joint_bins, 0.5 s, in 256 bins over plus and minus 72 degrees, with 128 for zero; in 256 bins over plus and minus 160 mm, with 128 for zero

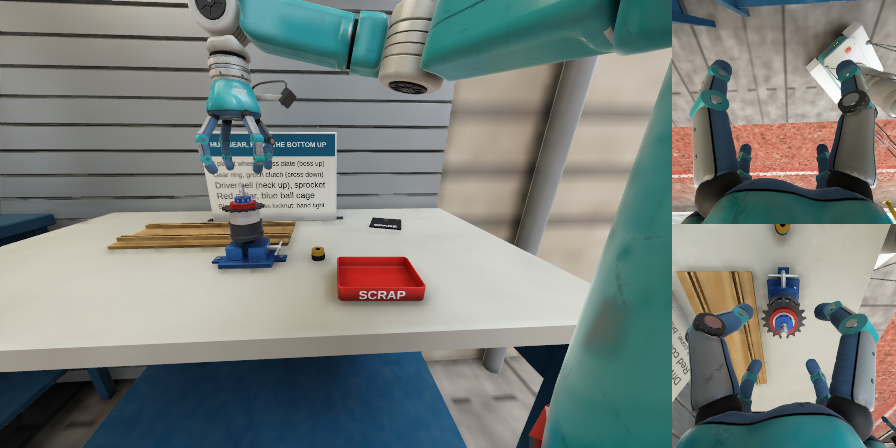R joints 87 50 -63 76 93 -101 -48, 547 -243 188, -1 0 -100, -4 100 0, 85, tips 0 -50 123, 50 0 123, 0 49 123, -50 0 123. L joints 64 51 -42 101 -99 110 -34, 472 250 130, 0 0 -100, 0 -100 0, 126, tips 0 73 123, 73 0 123, 0 -73 123, -73 0 123. Torso joints 428. Base. Head -46 18. Camera 142 -66 214, 66 -68 -32, -72 -70 0

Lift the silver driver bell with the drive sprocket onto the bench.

120 125 126 129 122 136 129 173 128 128 128 128 128 128 128 128 128 128 128 128 128 128 128 128 128 128 128 255 128 128 128 128 128 128 128 128 128 128 128 128 128 128 128 128 128 128
